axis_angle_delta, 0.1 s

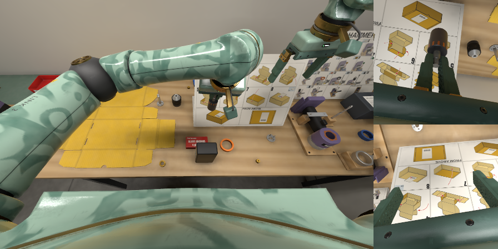R 459 -327 270, 0 0 -100, -15 99 0, 110. L 424 -95 221, 41 -5 -91, 11 99 0, 10. Base. Camera 116 1 555, 51 -1 -86, -1 -100 0

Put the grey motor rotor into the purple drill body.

right position: 0.0 -0.1 0.0; rotation: 0.98 -0.18 -0.07 0.1
left position: 0.0 -0.1 0.1; rotation: 0.92 -0.37 -0.12 0.1; gripper: 0.0
base: 0.1 -1.6 -1.3
